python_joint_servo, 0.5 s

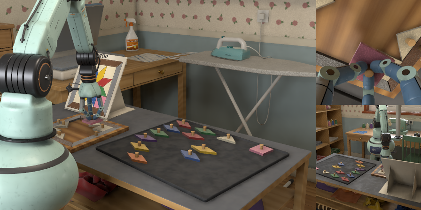R joints -31 41 103 -6 31 39, 423 261 857, 1 1 -100, 100 -6 1, 8, tips 0 -11 146, 11 6 146, -11 7 145. Torso joints 303. Base. Camera -631 -1018 1413, 72 63 -30, 65 -76 -2
arm.servo_j([-0.533, 0.714, 1.791, -0.096, 0.541, 0.674])
arm.gripper.move(0.008)
arm.move_thumb(0.000, -0.011, 0.146)
arm.move_index(0.011, 0.006, 0.146)
arm.move_middle(-0.011, 0.007, 0.145)
torso.move(0.303)
base.move(0.000, 0.000, 0.000)

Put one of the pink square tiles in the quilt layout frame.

arm.servo_j([-0.665, 0.915, 1.376, -0.085, 0.755, 0.734])
arm.gripper.move(0.000)
arm.move_thumb(0.000, -0.006, 0.143)
arm.move_index(0.004, 0.002, 0.142)
arm.move_middle(-0.004, 0.003, 0.142)
